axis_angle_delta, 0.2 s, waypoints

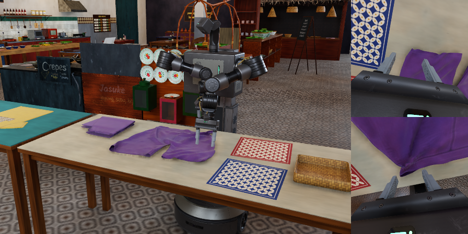R 294 70 101, -9 -1 -100, 11 -99 0, 65. L 641 241 102, 25 3 -97, 12 -99 0, 70. Base. Camera 1982 888 689, -82 -50 -29, -52 85 0

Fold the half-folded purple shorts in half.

right position: -0.4 0.5 -0.5; rotation: -0.02 0.02 1.00 0.5; gripper: 6.2
left position: 0.1 -0.3 -0.7; rotation: 0.03 1.00 0.00 0.9; gripper: 6.5
base: 0.0 0.0 0.0
